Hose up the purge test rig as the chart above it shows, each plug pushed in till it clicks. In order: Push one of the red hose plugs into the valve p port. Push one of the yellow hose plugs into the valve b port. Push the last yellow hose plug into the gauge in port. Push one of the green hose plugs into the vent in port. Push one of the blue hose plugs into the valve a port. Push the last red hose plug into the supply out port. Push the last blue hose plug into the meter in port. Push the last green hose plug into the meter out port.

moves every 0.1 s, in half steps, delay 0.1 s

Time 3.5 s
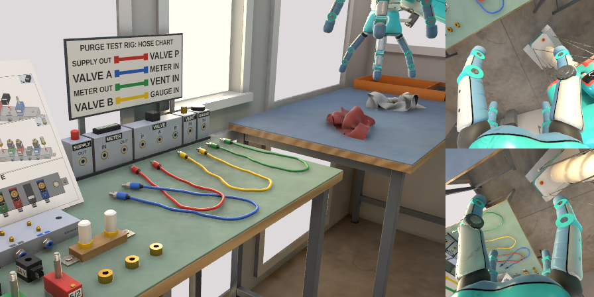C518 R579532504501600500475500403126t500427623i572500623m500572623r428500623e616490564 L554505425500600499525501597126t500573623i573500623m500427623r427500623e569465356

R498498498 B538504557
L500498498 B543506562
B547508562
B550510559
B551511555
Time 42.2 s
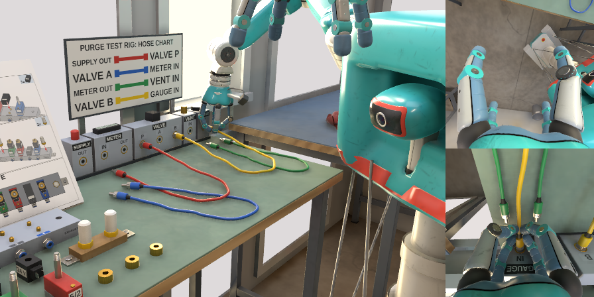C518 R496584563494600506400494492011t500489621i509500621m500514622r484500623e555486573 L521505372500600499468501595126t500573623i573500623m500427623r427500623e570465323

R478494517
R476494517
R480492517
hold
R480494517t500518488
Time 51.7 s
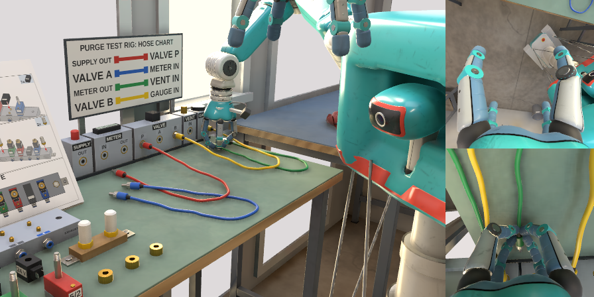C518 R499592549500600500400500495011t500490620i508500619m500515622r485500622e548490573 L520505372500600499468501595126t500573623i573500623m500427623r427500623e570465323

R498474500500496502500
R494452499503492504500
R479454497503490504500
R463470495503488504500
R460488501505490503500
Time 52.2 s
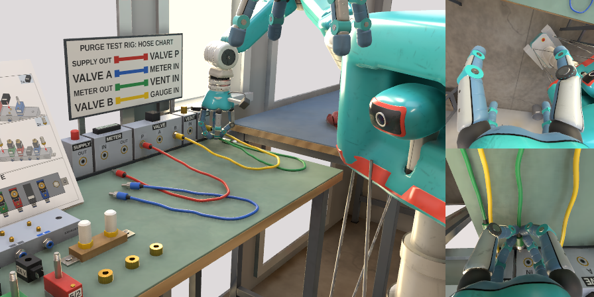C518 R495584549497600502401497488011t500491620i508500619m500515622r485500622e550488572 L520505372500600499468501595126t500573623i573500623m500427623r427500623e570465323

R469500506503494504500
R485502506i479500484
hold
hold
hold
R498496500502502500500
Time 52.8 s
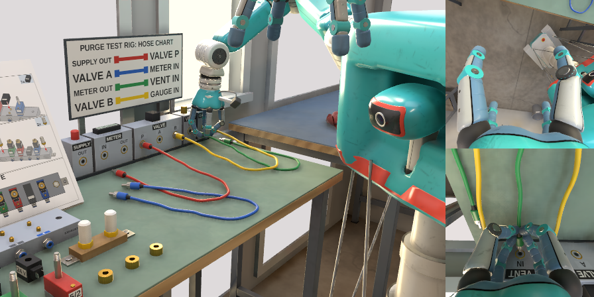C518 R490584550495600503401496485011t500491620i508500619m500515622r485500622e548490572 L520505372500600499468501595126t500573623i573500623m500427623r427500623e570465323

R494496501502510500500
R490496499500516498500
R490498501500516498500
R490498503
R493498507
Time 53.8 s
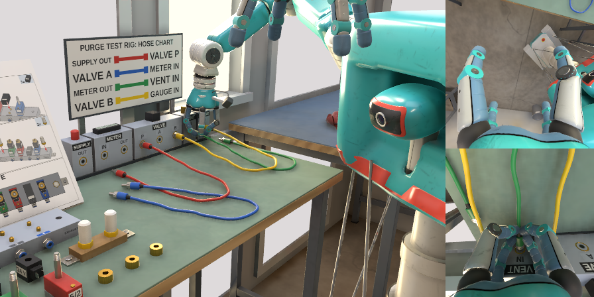C518 R487584551494600506400495495010t500491620i508500619m500514622r485500622e546491572 L521505372500600499468501595126t500573623i573500623m500427623r427500623e570465323

R484496514508500511500
R480496515505500507500
R476494517
R474494520
R498500502500500500500
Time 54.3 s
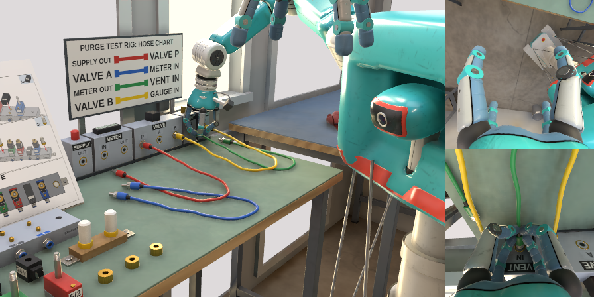C518 R486584552491599509400491495010t500491620i508500619m500514622r485500622e545491572 L521505372500600499468501595126t500573623i573500623m500427623r427500623e570465323

R504502497500500502500
hold
hold
hold
hold
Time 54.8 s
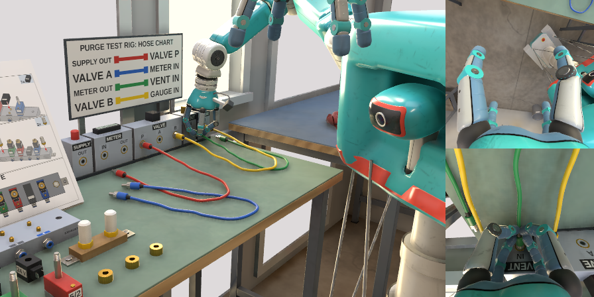C518 R486584552490599509401491495010t500491620i508500619m500514622r485500622e546491572 L520505372500600499468501595126t500573623i573500623m500427623r427500623e570465323

hold
R502498498501498504500
R504498497t500515490r529500481
Rt500509494i486500490m500478486r522500487
Rt500497500i501500499m500494496r507500496
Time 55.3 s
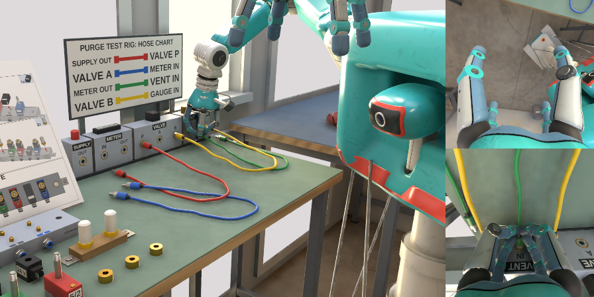C518 R486584552488599510401489494010t500491620i508500619m500514622r485500622e547490572 L520505373500600499468501595126t500573623i573500623m500427623r427500623e570465323

Rt500489503i513500504m500506501r495500501
Rt500487503i515500504m500507501r494500501
R502500498t500487504i514500504m500507501r494500501
Ri506500501r495500500
Rt500499500m500501500r497500500
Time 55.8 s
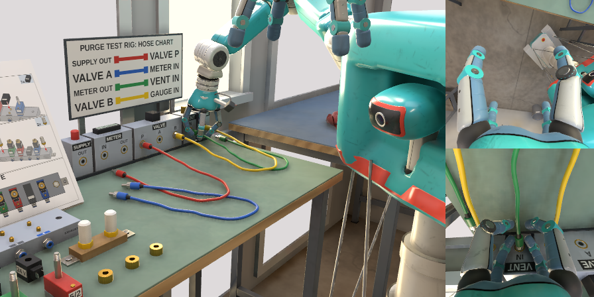C518 R486584551488599510401489494034t500476624i522500623m500523624r477500623e547490572 L520505373500600499468501595126t500573623i573500623m500427623r427500623e570465323

Rt500502499r500500501
Rr501500500
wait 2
R507468491500494498500t500494500i506500500m500505500r495500500
R511442474499486496500
R496450444501480494500m500505500
R476476414499478494500i502500500
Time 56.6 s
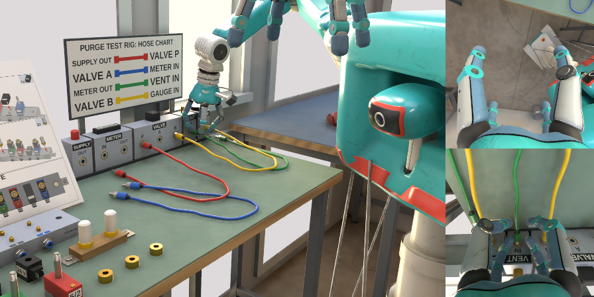C518 R487577547490599509401491488039t500473623i526500623m500526623r474500623e548489572 L520505372500600499468501595126t500573623i573500623m500427623r427500623e570465323

R464492400499478494500
R464498398499478494500
R464498398497476494500
R462498398497478496500
R462498398499478496500
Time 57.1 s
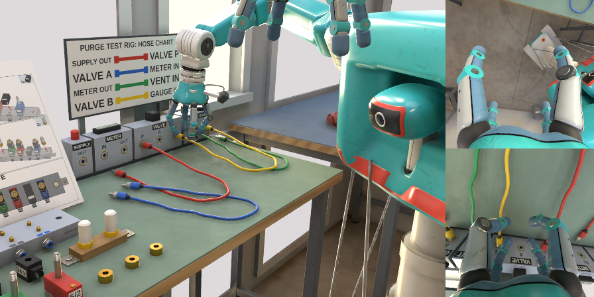C518 R478576520494600506406496466042t500472623i528500623m500528623r473500623e527502567 L520505372500600499468501595126t500573623i573500623m500427623r427500623e570465323

R464498398497478496500e420540448
R464498398497478496500e423530438
R464498398497478496500e424534430
R464498400497478496500e431534425
R465504404497478496500
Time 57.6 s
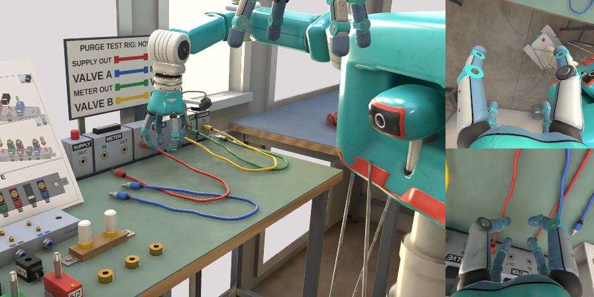C518 R468576492497600503415499448042t500472623i528500623m500528623r473500623e506512549 L520505372500600499468501595126t500573623i573500623m500427623r427500623e570465323

R471526421497476496500
R480546442497476496500
R492550471497482496500
R499542490498488498500
R500522500
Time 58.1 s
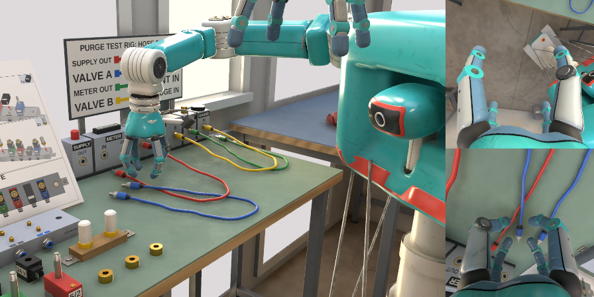C518 R462586476501600501426501432042t500472623i528500623m500528623r473500623e498521537 L520506372500600499468501595126t500573623i573500623m500427623r427500623e570465323

hold
hold
hold
hold
R499498504498500502500
R495500507498498502500
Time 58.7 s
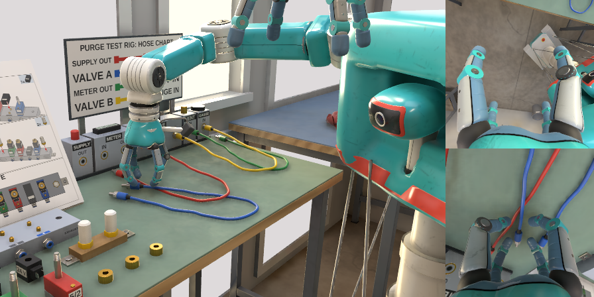C518 R462588476501600501427501431042t500472623i528500623m500528623r473500623e498521538 L520505372500600499468501595126t500573623i573500623m500427623r427500623e570465323

R495502507
R499504504
R500508502
R502508500
R502508500
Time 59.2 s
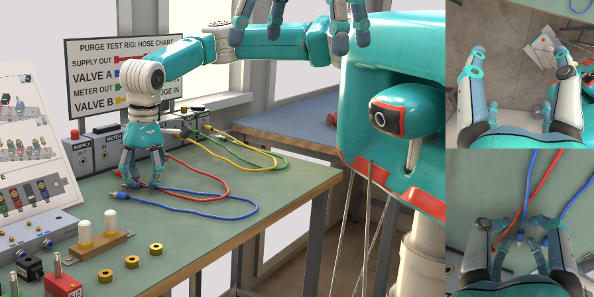C518 R461590478500600500428500431042t500472623i528500623m500528623r473500623e499522538 L520505372500600499468501595126t500573623i573500623m500427623r427500623e570465323

R502508500
R502510500
R502510500
R500508502
R502498500
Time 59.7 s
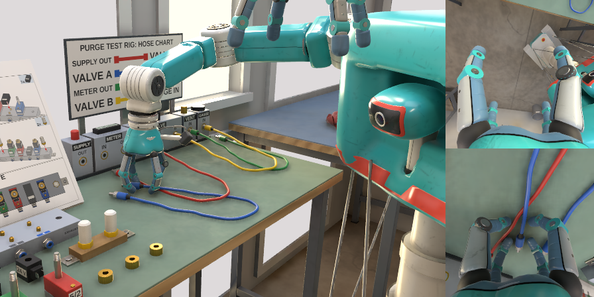C518 R461592477500600500428500431042t500472623i527500623m500527623r473500623e499524538 L520505372500600499468501595126t500573623i573500623m500427623r427500623e570465323

R502496502
hold
hold
hold
R500498500
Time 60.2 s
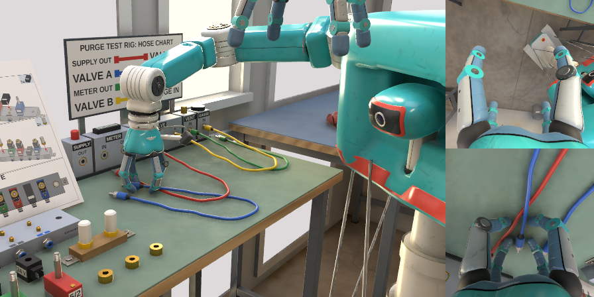C518 R461592477500600500428500431042t500472623i528500623m500528623r473500623e499524538 L520505372500600499468501595126t500573623i573500623m500427623r427500623e570465323

hold
Rt500502500i498500500m500497500r503500500
R500498498500512500500t500505500i495500500m500495500r505500500
R497498496500526500500t500507500i493500500m500492500r507500500
R499498496500522500500t500512500i488500500m500488500r512500500
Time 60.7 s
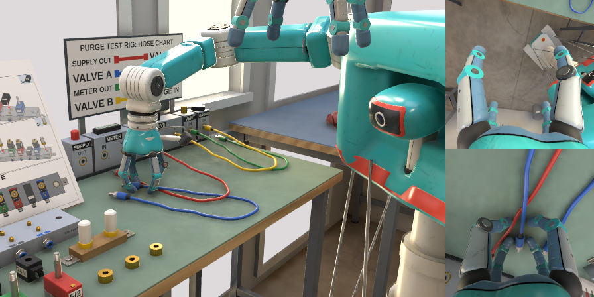C518 R460592477500600500422500438034t500476623i524500623m500523623r476500623e498524537 L520505372500600499468501595126t500573623i573500623m500427623r427500623e570465323

R500498498498510500500t500512500i488500500m500488500r512500500
R502498500t500507497i490500496m500489496r511500496
Rt500516492i478500488m500477487r525500487
Rt500522486i471500479m500467477r535500476
Ri474500482
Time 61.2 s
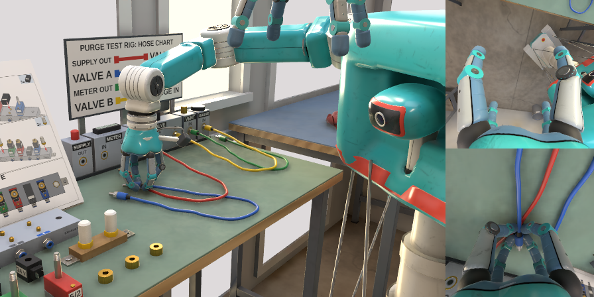C518 R460592477500600500419499441011t500489620i509500619m500514622r483500623e498524537 L520505372500600499468501595126t500573623i573500623m500427623r427500623e570465323

Rt500517489
Ri477500484
hold
hold
hold
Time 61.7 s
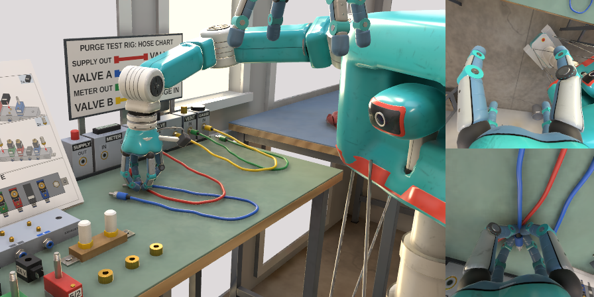C518 R460592477500600499419499441010t500490620i508500620m500513622r483500623e498524537 L520505372500600499468501595126t500573623i573500623m500427623r427500623e570465323

hold
hold
R502466502502506502500
R507436507502512502500
R524426529503518504500
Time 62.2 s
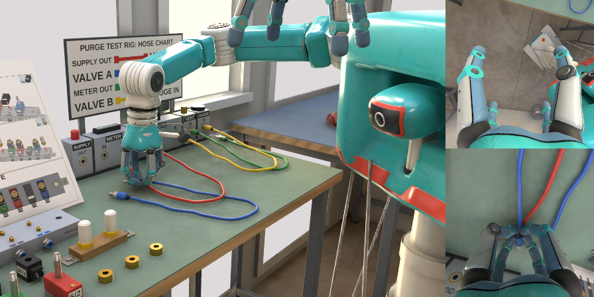C518 R461586477499600500417499445010t500490620i508500620m500513622r483500623e499521538 L520505372501600499468501595126t500573623i573500623m500427623r427500623e570465323

R546436554503520504500
R558446573503520504500
R563458578502520502500
R563460580503520504500i477500483
R562464584503520504500
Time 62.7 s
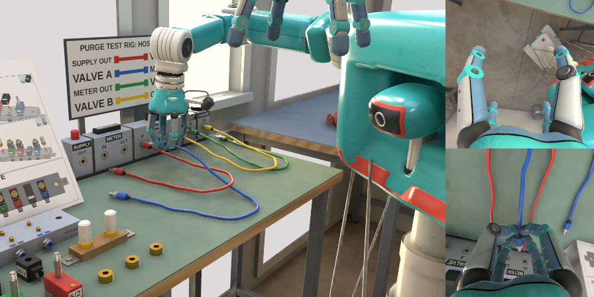C518 R475572496495600503408497461010t500490620i508500620m500513622r483500623e513509557 L520505372501600499468501595126t500573623i573500623m500427623r427500623e570465323

R551472590503522504500
R533488594502522502500
R498512587500520502500
R468536577501520504500
R458550560503518504500
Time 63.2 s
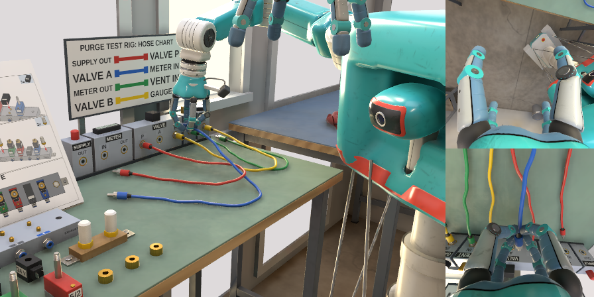C518 R479573519493600506402494480009t500490620i508500620m500513622r483500623e530500568 L520505373500600499468501595126t500573623i573500623m500427623r427500623e570465323

R463552541503514504500
R473544526501510504500
R484532516500508502500
R493518509
R498504502
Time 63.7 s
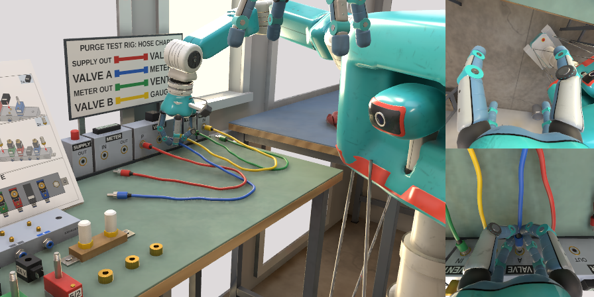C518 R472584526492599507401493489009t500490620i508500620m500513622r483500623e527505568 L520505373500600499468501595126t500573623i573500623m500427623r427500623e570465323

hold
hold
hold
hold
R500498500
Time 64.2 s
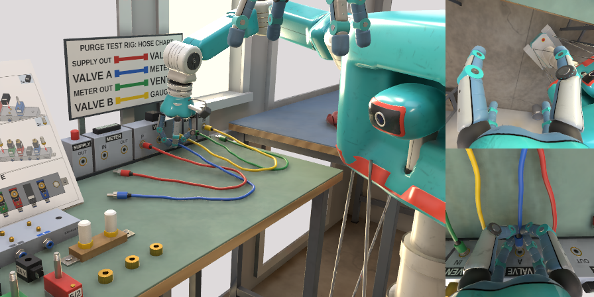C518 R472584526492599507401492489009t500490620i508500620m500513622r483500623e527505568 L520505372500600499468501595126t500573623i573500623m500427623r427500623e570465323

R496498501500502502500
R492500503500504502500
R493500505
R493498507
R493496509
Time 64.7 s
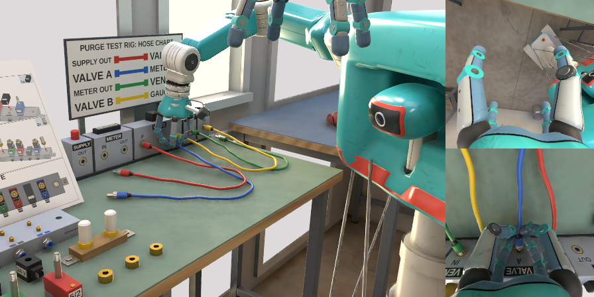C518 R470584527491599508401492491009t500490620i508500620m500513622r483500623e527506567 L520505372500600499468501595126t500573623i573500623m500427623r427500623e570465323

R493496509
R493496507501500504500
R491496507503500506500e500490498
R489496510505502507500e497490496
R487494512e500498500
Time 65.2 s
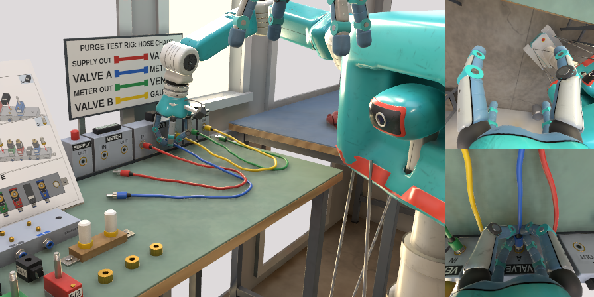C518 R469584528488599509401489491009t500491620i508500620m500513622r483500623e526505567 L520505372500600499468501595126t500573623i573500623m500427623r427500623e570465323

R487494512503500504500
R486494514
R482492515
R478492517t500516490
R478492519
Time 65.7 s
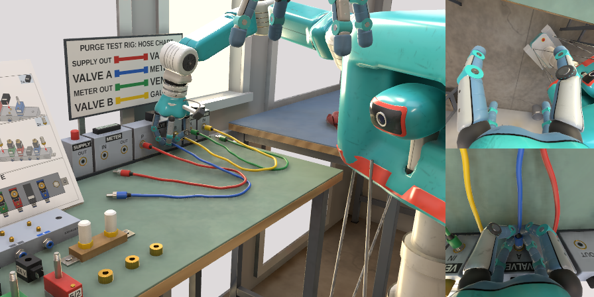C518 R467584529488599510401489491009t500491620i508500620m500512622r483500623e526505567 L521505372500600499468501595126t500573623i573500623m500427623r427500623e570465323

R482492515
hold
hold
hold
hold
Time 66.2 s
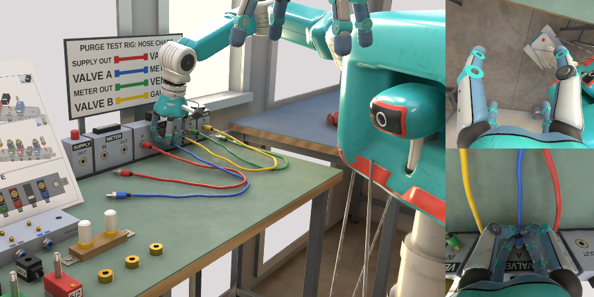C518 R467584529488599509401489491009t500490620i508500620m500512622r483500623e526505567 L521505372500600499468501595126t500573623i573500623m500427623r427500623e570465323

R491490507
R498490502i478500484m500471479
R498492502t500510494i485500490m500479486r525500485
R498492502t500498500i500500499m500495496r509500495
Rt500489502i512500503m500507500r497500499
Rt500488503i514500503m500509500r495500499
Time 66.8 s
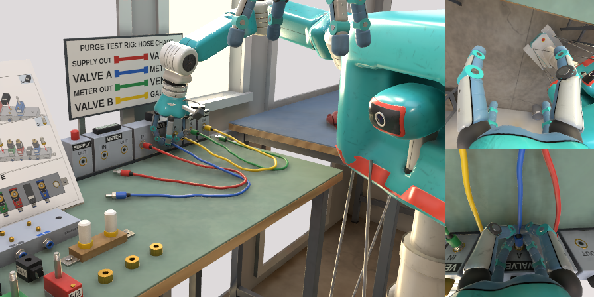C518 R468584529487599510401488491013t500488621i510500620m500514623r482500624e526505567 L520505372500600499468501595126t500573623i573500623m500427623r427500623e570465323

Rt500489502i513500503m500509500
Rt500496501i506500502m500509501r497500500
hold
Ri499500500m500508501r500500501
Rt500501500m500509501r501500500
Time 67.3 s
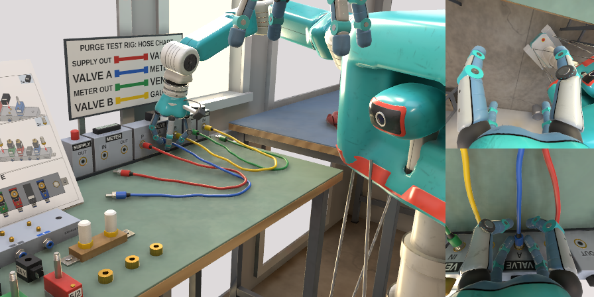C518 R468584529487599510401488490028t500478623i522500624m500519622r477500623e527505567 L520505372500600499468501595126t500573623i573500623m500427623r427500623e570465323

hold
Rm500509502
hold
R494490503t500498500i502500500m500511502r498500500
R499468494499494496500
R502446482497486494500m500510501
R490454453497480492500m500503500
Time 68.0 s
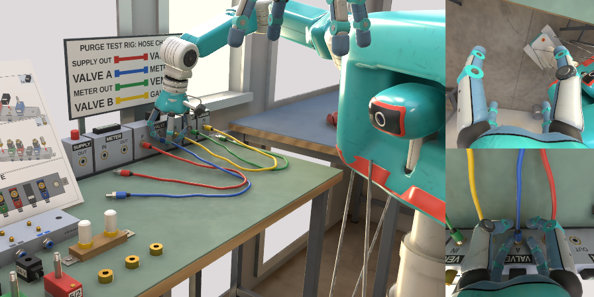C518 R468579527488599509402490485040t500476623i523500623m500530624r477500623e527503567 L520505373500600499468501595126t500573623i573500623m500427623r427500623e570465323

R470472427497476490500m500496499
R456488413497476490500m500494499
R454496411497476490500m500494499
R454500411495474493500
R456506417495474493500
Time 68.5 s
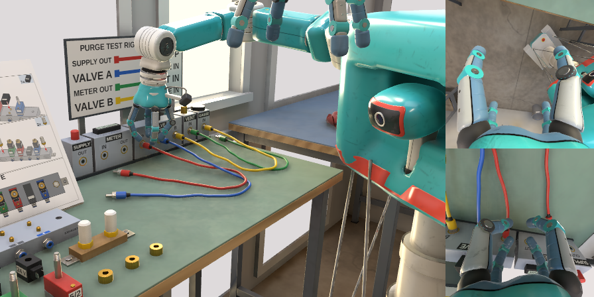C518 R457575505495600504407497463035t500476623i524500623m500525623r476500623e510512554 L520505372500600499468501595126t500573623i573500623m500427623r427500623e570465323

R465526434495476493500
R478546457495478495500e468528458
R489548479497482496500
R497536494498488498500
R502520500
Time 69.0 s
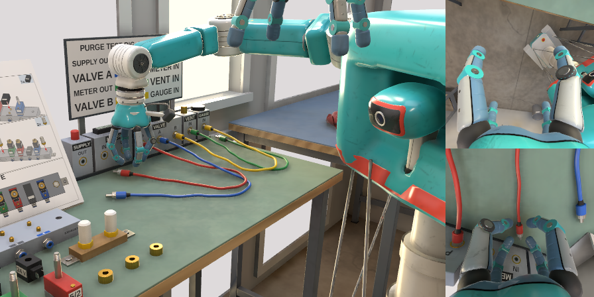C518 R451586494500600500415500447034t500476623i524500623m500524623r476500623e502519544 L520505372500600499468501595126t500573623i573500623m500427623r427500623e570465323

R502504502
hold
hold
R502498500500498500500
R500502502
R500506502500496500500
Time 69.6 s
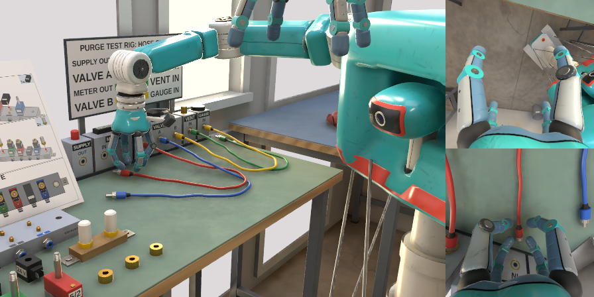C518 R451587494500600500416500446034t500476623i524500623m500524623r476500623e502520545 L520505372500600499468501595126t500573623i573500623m500427623r427500623e570465323

R500508502500496500500
R500510502500496502500
R500510502
R502508502500498500500
R502508500
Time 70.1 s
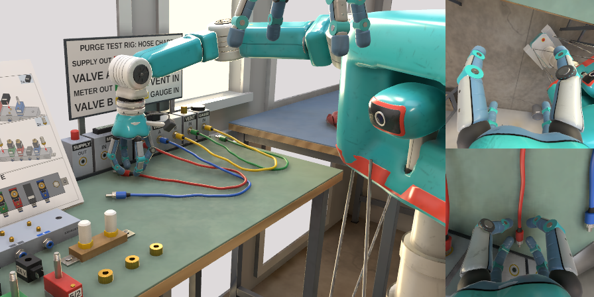C518 R451590495500600500418500443034t500476623i524500623m500524623r476500623e502521544 L520505372500600499468501595126t500573623i573500623m500427623r427500623e570465323

R502508500
R500508502
R500508502
R502506500
R502496500
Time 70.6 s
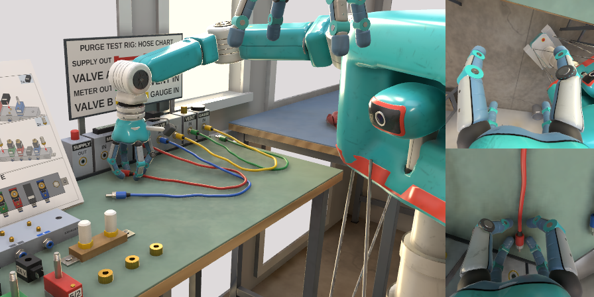C518 R451592495500600500418500443034t500476623i524500623m500524623r476500623e502522544 L520505372500600499468501595126t500573623i573500623m500427623r427500623e570465323

hold
hold
hold
hold
R500498502
Rt500507500i493500500m500494500r507500500
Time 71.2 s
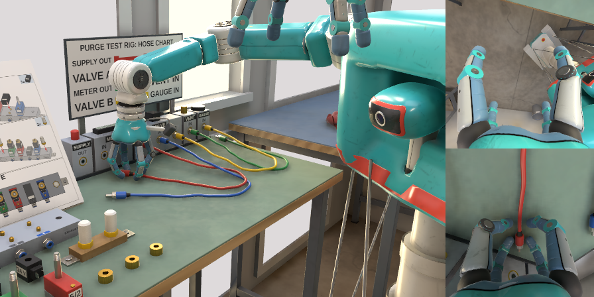C518 R451592495500600500418500443034t500476623i524500623m500524623r476500623e502522544 L520505372500600499468501595126t500573623i573500623m500427623r427500623e570465323

Rt500512500i488500500m500488500r512500500
Rt500508500i492500500m500492500r508500500
Rt500507497i488500495m500488495r512500495
Rt500511492i481500487m500479487r520500487
R502498500t500517488i474500480m500471479r529500479
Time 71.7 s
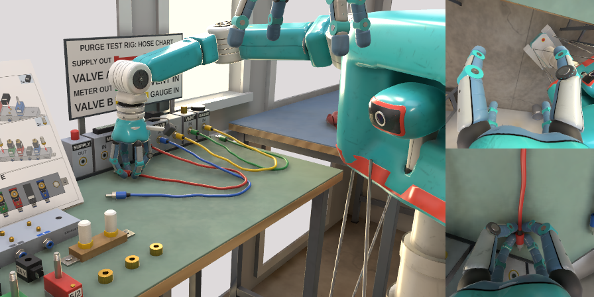C518 R451592495500600500418500443015t500488621i511500621m500516623r484500623e502522544 L520505372500600499468501595126t500573623i573500623m500427623r427500623e570465323

Rt500518489i474500482m500469479r531500479
hold
hold
hold
hold
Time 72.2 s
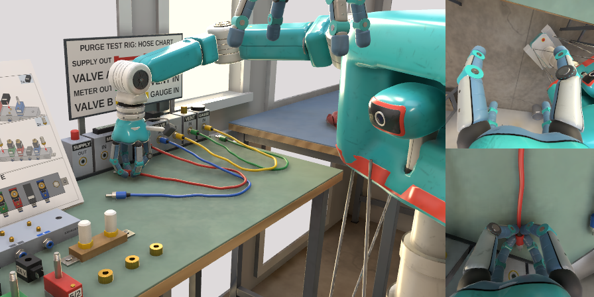C518 R451592495500600500418500443012t500490621i509500620m500515622r485500622e502522544 L520505372500600499468501595126t500573623i573500623m500427623r427500623e570465323

hold
hold
R502492500500502500500
R499470496502514502500
R493450491503528504500
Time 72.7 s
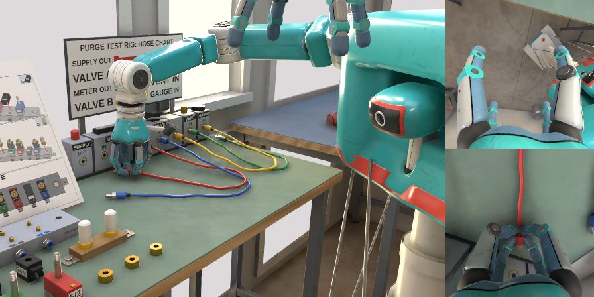C518 R451590495500600501416500446012t500490621i509500620m500515622r485500622e502521544 L520505373500600499468501595126t500573623i573500623m500427623r427500623e570465323

R476452471503540506500
R457470449503546506500
R449486440503544506500
R453494450503536506500
R461500469501528504500
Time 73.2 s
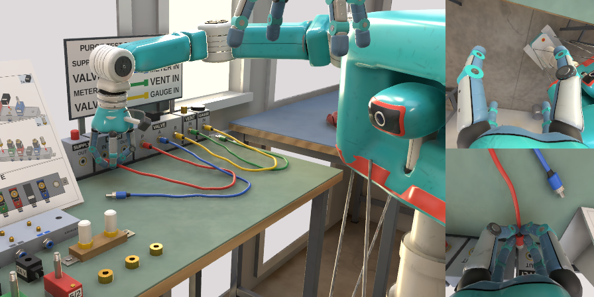C518 R440583483495600504402496481012t500490621i509500620m500515622r485500622e495521530 L520506372500600499468501595126t500573623i573500623m500427623r427500623e570465323

R472502486501522504500
R485500494501512504500
R496498499
hold
hold
